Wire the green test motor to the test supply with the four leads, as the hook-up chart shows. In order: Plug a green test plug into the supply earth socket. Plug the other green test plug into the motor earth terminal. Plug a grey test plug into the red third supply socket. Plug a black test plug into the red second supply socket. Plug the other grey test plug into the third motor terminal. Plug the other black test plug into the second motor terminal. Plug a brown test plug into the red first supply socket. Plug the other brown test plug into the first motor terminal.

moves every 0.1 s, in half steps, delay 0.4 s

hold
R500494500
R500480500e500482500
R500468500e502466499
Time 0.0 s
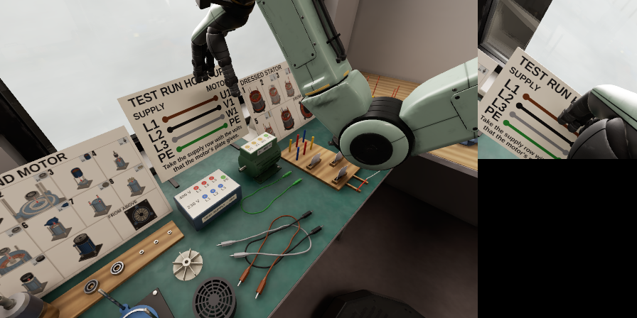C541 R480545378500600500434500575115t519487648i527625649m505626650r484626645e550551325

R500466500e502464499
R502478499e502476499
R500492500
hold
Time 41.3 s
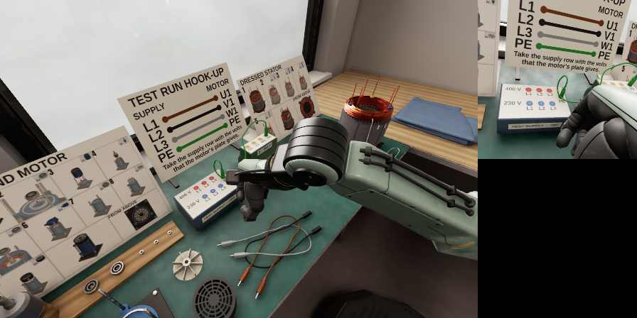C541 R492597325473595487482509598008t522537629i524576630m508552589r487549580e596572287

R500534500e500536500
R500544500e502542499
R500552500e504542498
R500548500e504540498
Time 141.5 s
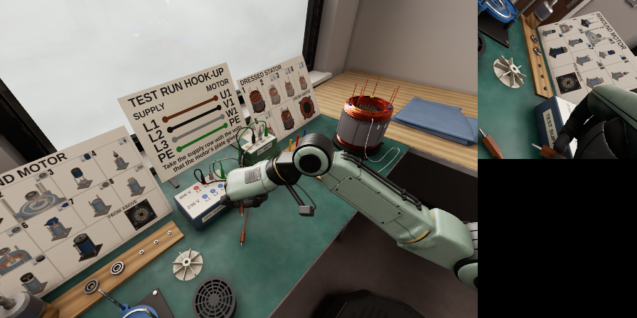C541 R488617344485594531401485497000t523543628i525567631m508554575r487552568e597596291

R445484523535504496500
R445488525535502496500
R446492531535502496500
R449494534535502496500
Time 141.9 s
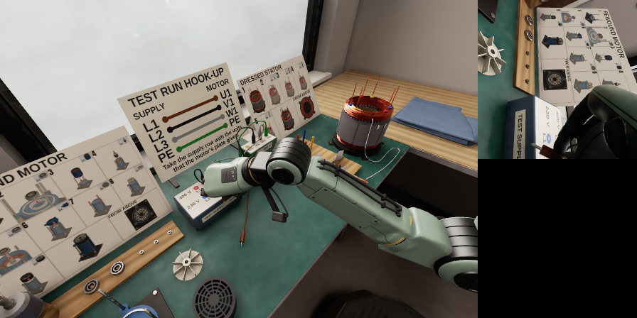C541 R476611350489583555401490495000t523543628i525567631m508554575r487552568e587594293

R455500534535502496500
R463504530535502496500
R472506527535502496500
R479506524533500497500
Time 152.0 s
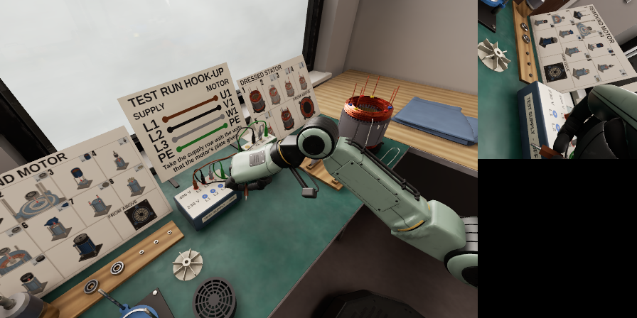C541 R494610354487592538401487498000t523542628i525566631m508553580r487550571e596595294

R509468563536504494500t501506498i501494497m500501499
R504474568536506494500t501505498i501495497r500500499
R498480568534506494500m500500499
R493488561534506494500i501494497
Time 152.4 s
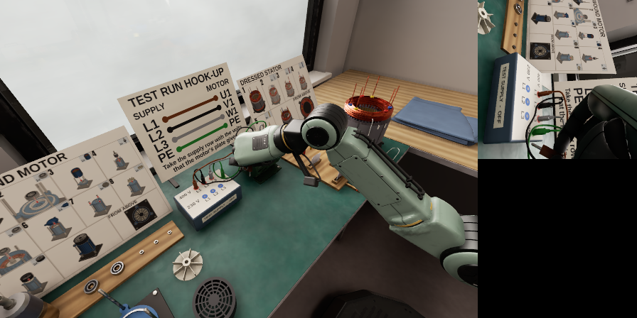C541 R497599367492579561400491499000t522542628i525566631m508553577r487551569e594595294

R490494554536504494500
R488498544537504496500
R487502531533504497500
R491502515521502498500
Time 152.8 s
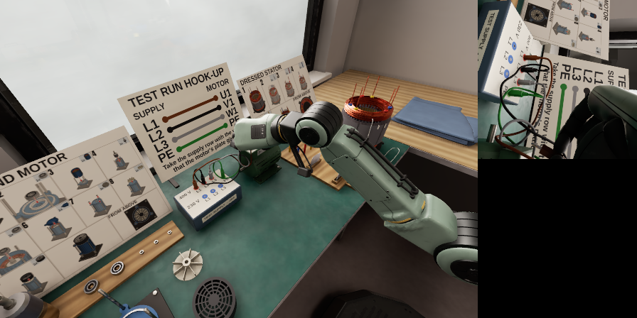C541 R499592383499560580400496501000t523542628i525566631m508554576r486552568e592595296

hold
Ri501495497
Rt500503499i501497498
R500504500502500499500t500502499m500499502r500499502
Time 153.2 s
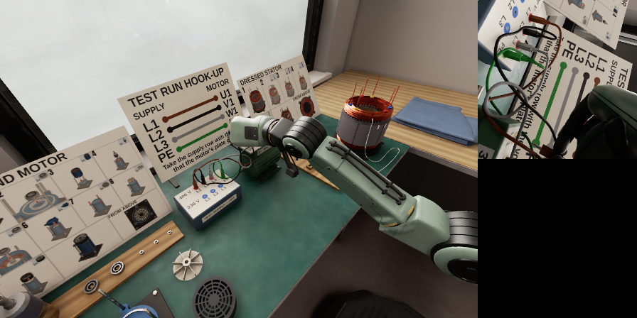C541 R497590393503540592400499504000t523542628i525566631m508554576r486551568e591595296

R501516497513500495500m500499503r500499503
R499528492524500490500m500499504
R499530492517500493500
R498522496506498500500
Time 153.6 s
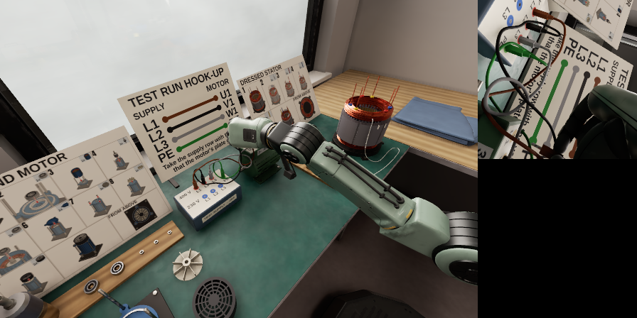C541 R496590394504534594400500505000t523542628i525566631m508554576r486551568e592595296

R500516500t500503499i500497499r500500501
R501516502
R500510500
hold
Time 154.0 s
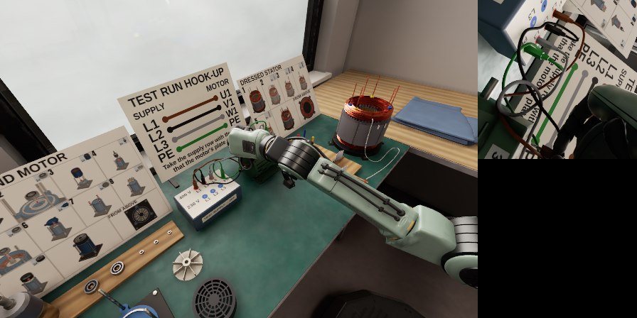C541 R496594393506523597400504505000t523542628i525566631m508553580r486551570e594595293

Rt501504499i501496498
Rt501505498i501495497m500500499r500500499
R501504502499502498500t501507497i501493496
R501512502499506498500t502513494i503487493
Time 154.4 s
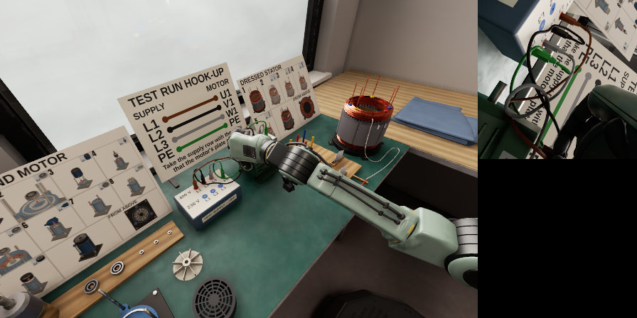C541 R496597393505522597400503504000t522542628i525566631m508553580r486551571e595595293

R500520500499512498500t503521489i504481488
R500524500497524499500t504522487i503478485m500501498r500501498
R502524499497532499500t504522487i499477483
R502524499499536498500m500501498r500501498
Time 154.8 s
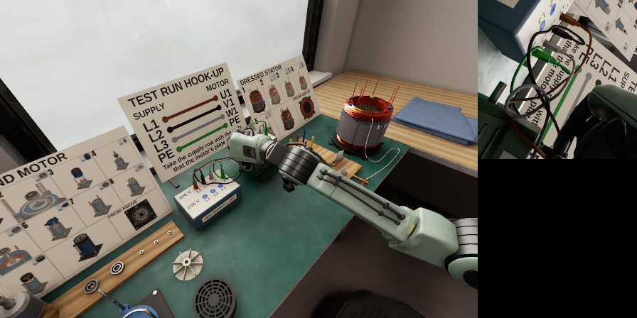C541 R496597393505522597400503504000t522542629i525566631m508553580r486551571e595595293

R501524502499538498500m500500498
R502526504499538498500r500500499
R502524504497536497500
R499516503498522496500t506515492i503484489m500499503r500499502
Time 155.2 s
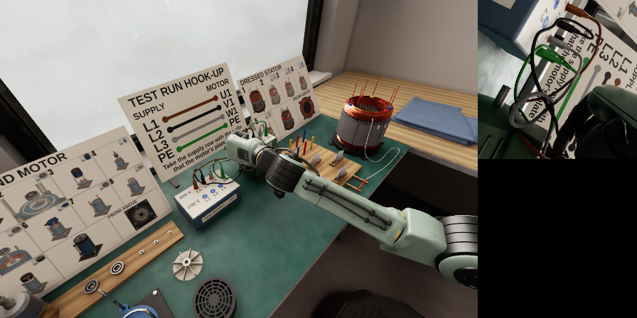C541 R496599393518523596402503517000t518544628i525567632m509553578r486551569e589594295

R501506502t505503497i500498495m500499507r500499506
R501504502t504494501i499508499m499499512r501497511
R501504502497500499500t504492501i498509499m499500511
R498498501493500505500t503492501i499509501m500499505r500499506
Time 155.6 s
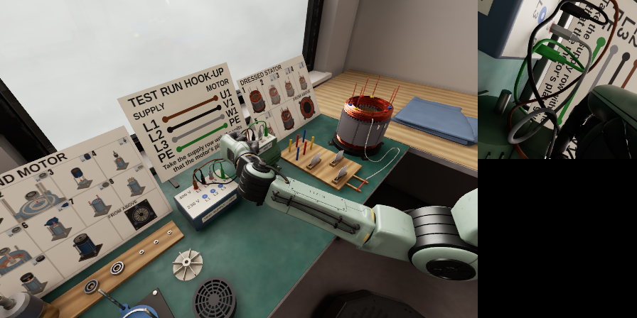C541 R497601393546523586411502546000t518544628i525567632m509554576r486552568e576591298

R500490500488502512500t502494500i499506500m500500502
R503474501481502517500t502497500i499504500
R503464503475500519500
R503474501484500513500t500501500i500500501
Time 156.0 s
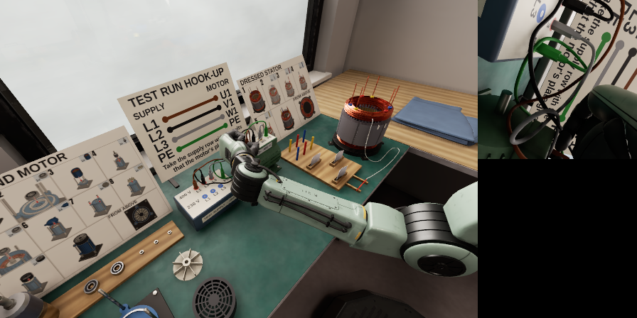C541 R497601393548523584413504549003t521540629i524572630m508552587r487548578e575590298

R500492500t499502500i500497500
hold
Rt499502500
Ri500499500
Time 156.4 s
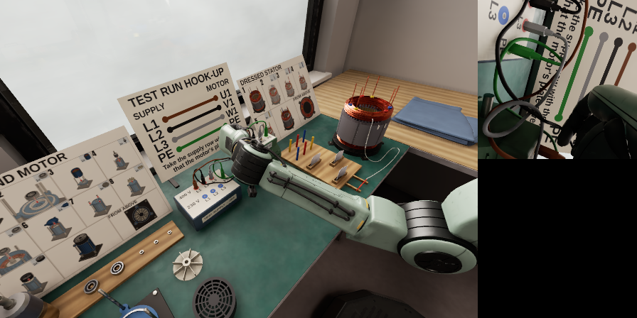C541 R497598393546537581413501549012t523535629i523578630m508552589r486549580e575590300

R500498496498500501500t500497500i500503500
R495486478494500507500t500493500i499506500
R493476457491500515500t500490501i499509500
R506472435489502520500t500490502i499509500
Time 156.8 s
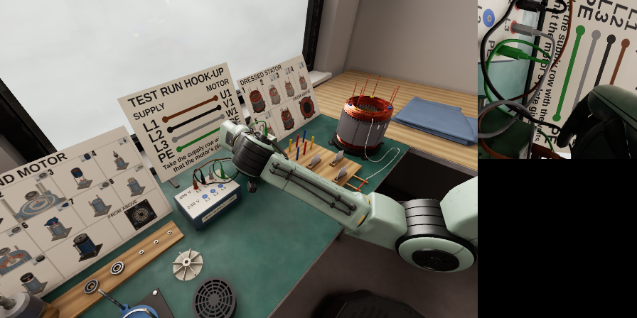C541 R497596393545542579413500549009t523536629i523576630m508552589r486549580e574589300

R525472418489502520500t499494500
R542476413489502520500t500497499
R556482416488502518500
R567490421488502518500
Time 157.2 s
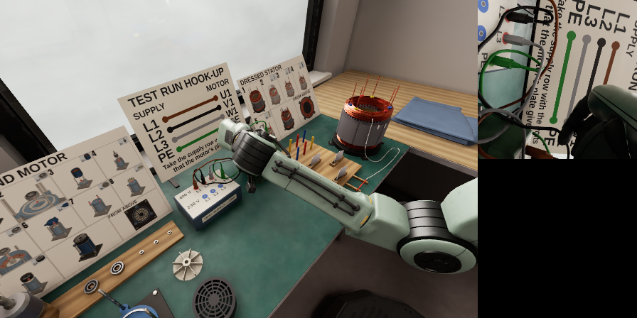C541 R496594390543546578413498549015t522532629i523580630m508552589r486549580e575590299

R570494423486502519500
R573498426486502519500
R576500432488504518500
R571500441487504516500
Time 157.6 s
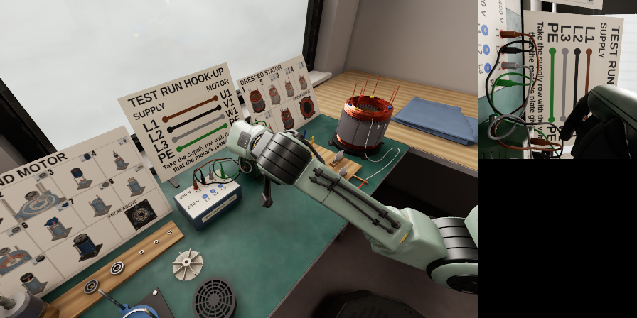C541 R504589369533561572414488550026t522525629i522588630m508552589r486549580e585594292

R560502451489502515500
R534502473493502509500
R511502491
R500502500
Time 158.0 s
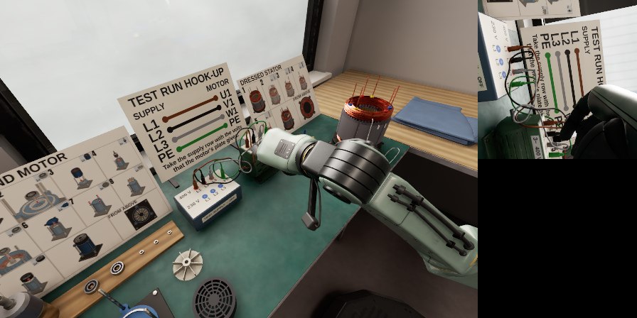C541 R518588354525570567417480552027t522524629i522588630m508552589r486549580e604597285

hold
hold
hold
hold
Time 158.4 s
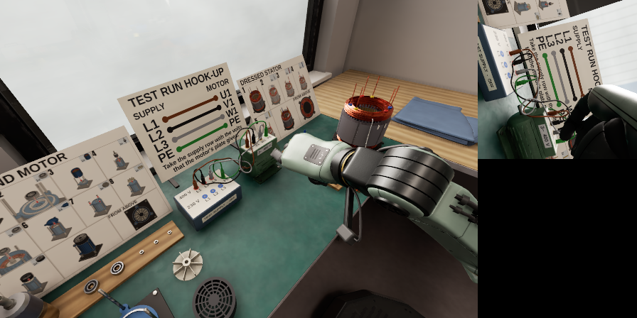C541 R528589345518577562419476554027t522524629i522588630m508552589r486549580e615597283

hold
hold
hold
hold
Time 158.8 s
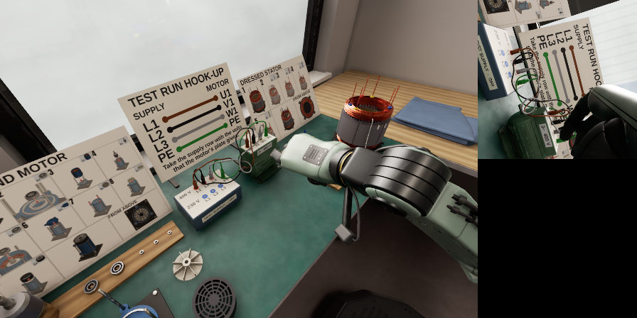C541 R528589345519577561419476554027t522524629i522588630m508552589r486549580e615597283

hold
hold
hold
hold
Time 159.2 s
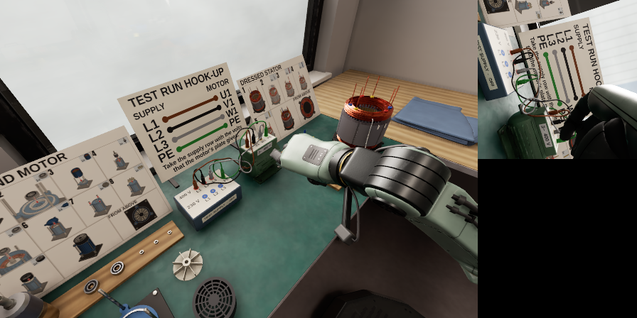C541 R528589345519577561419476554027t522524629i522588630m508552589r486549580e615597283

hold
hold
hold
hold
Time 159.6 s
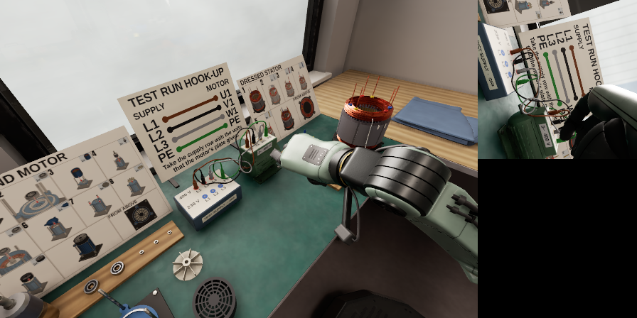C541 R528589345519577561419476554027t522524629i522588630m508552589r486549580e615597283

hold
hold
hold
hold
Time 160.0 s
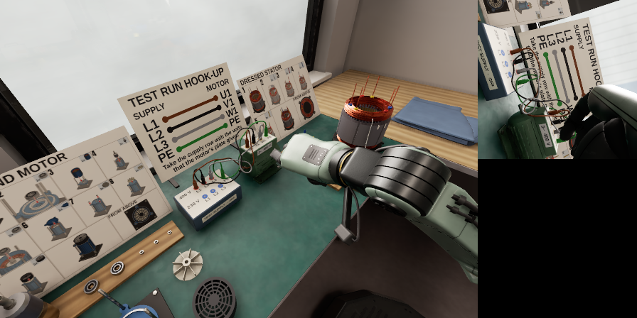C541 R528589345519577561419476554027t522524629i522588630m508552589r486549580e615597283

done
